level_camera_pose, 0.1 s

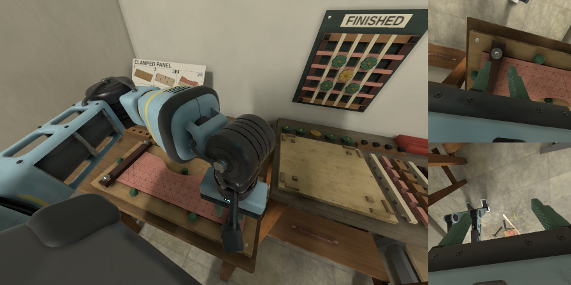R 464 272 -66, 0 100 0, 88 1 -47, 110. L 33 337 138, 0 100 0, -93 0 36, 32. Base. Head 29 41. Camera 1227, 0 66 75, 100 0 0
R616568234500600500588501453110 L508584284500600500407500536032 B500500500 E500500

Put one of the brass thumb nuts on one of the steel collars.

L504582296499600500407500536042
